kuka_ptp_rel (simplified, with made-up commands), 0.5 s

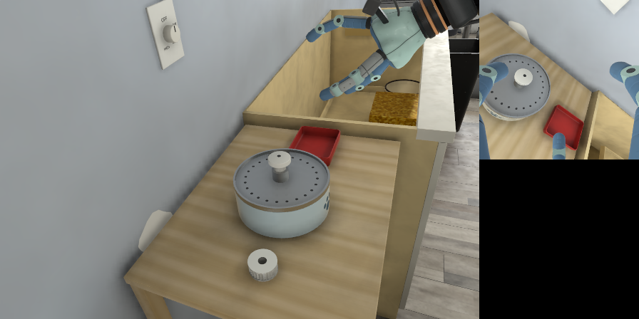R joints 33 -27 133 76 43 -10, 392 -63 1131, 83 19 -53, 29 -95 10, 126, tips 0 -71 147, 62 35 147, -61 35 147. Torso joints 166. Base. Camera 186 500 1373, 51 -65 -57, -83 -54 -13

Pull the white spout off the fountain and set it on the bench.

PTP_REL {A1 -22.88, A2 10.56, A3 -16.31, A4 -57.59, A5 -3.88, A6 70.01}
GRIP(92.0)
SET_thumb({thumb_x 0.0, thumb_y 11.3, thumb_z -0.2})
SET_index({index_x -17.6, index_y -9.7, index_z -0.2})
SET_middle({middle_x 17.6, middle_y -9.7, middle_z -0.2})
